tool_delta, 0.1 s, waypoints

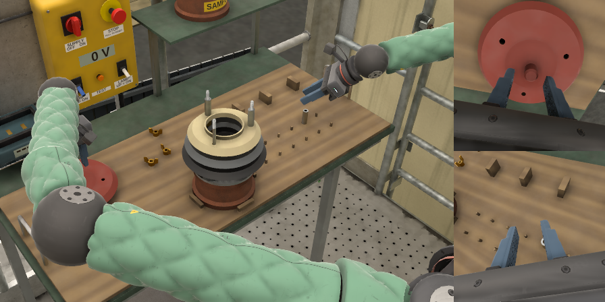R 236 919 1285, -72 67 19, 26 0 97, 34. L -365 940 1010, 0 100 0, -77 0 -63, 44. Base. Camera 1043, 1 66 75, 100 -1 0

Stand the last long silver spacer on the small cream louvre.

R459520531487501512500 L500500501500500500500 B500500499
